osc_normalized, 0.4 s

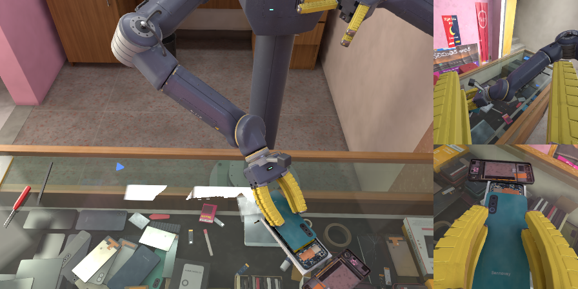R 757 -177 56, 79 32 -53, 38 -93 0, 48. L 471 -66 412, 51 -86 -7, -84 -51 19, 110. Camera 1161 -427 798, -67 11 -74, 16 99 0

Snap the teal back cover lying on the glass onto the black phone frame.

[0.186, 0.079, -0.054, 0.000, 0.001, 0.014, 0.17, 0.000, 0.000, 0.000, 0.000, 0.000, 0.000, -1.00]
